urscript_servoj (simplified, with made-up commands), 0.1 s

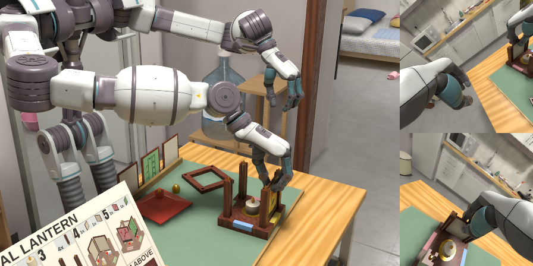R joints 94 35 -93 80 57 -50 47, 882 -116 137, 8 2 -100, 98 19 8, 2, tips 21 46 153, 33 69 155, 9 69 155. L joints 76 44 -58 105 48 -86 51, 741 180 231, -1 0 -100, -100 0 1, 27, tips 21 -35 154, 33 -82 154, 9 -82 154. Torso joints 559. Base. Camera 1347 -1025 734, -55 72 -41, 80 60 -1
right: servoj([1.6319, 0.6030, -1.6265, 1.3979, 0.9976, -0.8782, 0.8215])
right: rq_move(251)
right: set_thumb([0.021, 0.046, 0.153])
right: set_index([0.033, 0.069, 0.155])
right: set_middle([0.009, 0.069, 0.155])
left: servoj([1.3220, 0.7729, -1.0135, 1.8408, 0.8431, -1.4968, 0.8830])
left: rq_move(198)
left: set_thumb([0.021, -0.035, 0.154])
left: set_index([0.033, -0.082, 0.154])
left: set_middle([0.009, -0.082, 0.154])
set_torso([0.559])
set_base([0.000, 0.000, 0.0000])

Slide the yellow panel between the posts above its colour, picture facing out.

right: rq_move(246)
right: set_thumb([0.021, 0.044, 0.153])
right: set_index([0.033, 0.071, 0.155])
right: set_middle([0.009, 0.071, 0.155])
left: servoj([1.3229, 0.7730, -1.0130, 1.8412, 0.8432, -1.4973, 0.8830])
left: rq_move(199)
left: set_thumb([0.021, -0.035, 0.153])
